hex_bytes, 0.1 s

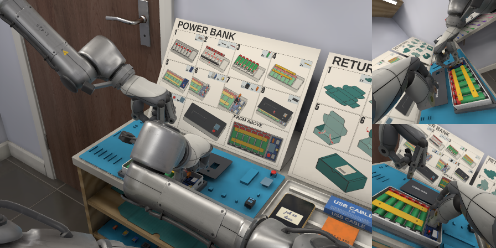R 0 564 690, -3 97 24, 61 -18 77, 0, tips 18 39 123, 19 63 125, 7 48 70, -11 46 62. L -62 522 788, 24 97 -9, -90 26 34, 0, tips 22 -47 87, 19 -51 134, 6 -47 80, -11 -43 72. Base. Camera 604, 0 53 85, 100 0 0

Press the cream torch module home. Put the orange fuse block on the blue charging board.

800800800800800800FFF8007F47FF800800800800800800800800800800800800800800800FFF800800800800800800800800800800800800800800800
